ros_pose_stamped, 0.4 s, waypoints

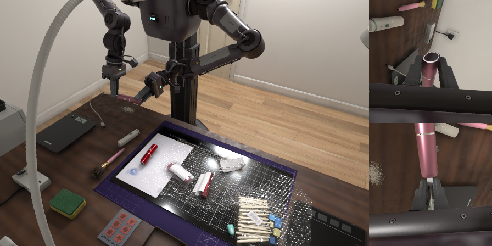R 546 38 177, 27 2 -96, 94 24 26, 9. L 519 142 165, 91 -23 -33, 37 14 92, 25. Camera 1142 709 716, -68 -38 -63, -50 87 1
right_pose: {position: {x: 0.5462, y: 0.0379, z: 0.1774}, orientation: {x: 0.611, y: 0.780, z: 0.089, w: 0.101}}
right_gripper: {position: 0.0086}
left_pose: {position: {x: 0.5192, y: 0.1422, z: 0.1649}, orientation: {x: 0.583, y: 0.572, z: 0.302, w: 0.492}}
left_gripper: {position: 0.0255}

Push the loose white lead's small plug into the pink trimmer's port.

right_pose: {position: {x: 0.5457, y: 0.0467, z: 0.1774}, orientation: {x: 0.606, y: 0.784, z: 0.094, w: 0.096}}
right_gripper: {position: 0.0004}
left_pose: {position: {x: 0.5193, y: 0.1380, z: 0.1664}, orientation: {x: 0.586, y: 0.568, z: 0.297, w: 0.496}}
left_gripper: {position: 0.0001}
